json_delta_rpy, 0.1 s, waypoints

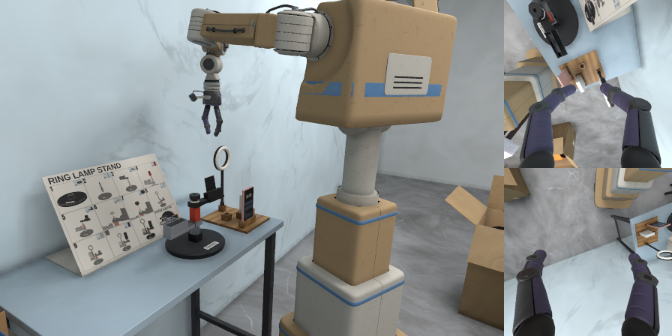R 352 -340 607, 1 1 -100, 0 100 1, 126, tips 0 -74 146, 0 74 147. L 470 262 359, 0 0 -100, 100 6 0, 37, tips 0 27 146, 0 -27 146. Base. Camera -681 861 555, 80 -54 -25, -56 -83 3

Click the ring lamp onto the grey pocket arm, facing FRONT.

{"right": {"position": {"x": -1.0, "y": 3.4, "z": 1.2}, "rotation": {"roll": -0.3, "pitch": 0.4, "yaw": 0.0}}, "left": {"position": {"x": -1.0, "y": 2.8, "z": -0.3}, "thumb": {"thumb_x": 0.0, "thumb_y": -0.1, "thumb_z": -0.1}, "index": {"index_x": 0.0, "index_y": -0.7, "index_z": 0.4}}, "base": {"forward": 0.5, "left": 13.5, "turn_left": -2.2}}
